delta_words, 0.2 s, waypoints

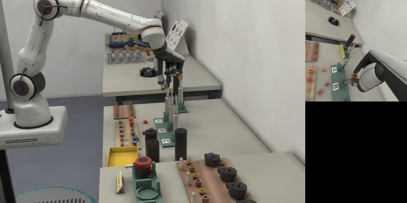R 45 469 1464, -1 100 0, 56 1 83, 6, tips 21 47 176, 22 84 178, 9 65 89, -15 60 80, -31 60 72. Base. Camera 701, -1 35 94, 100 3 0

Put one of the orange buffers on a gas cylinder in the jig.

R right 24 up 14 tipaway 0 close 6t502511497i501490497m500500500r500500500l501500500
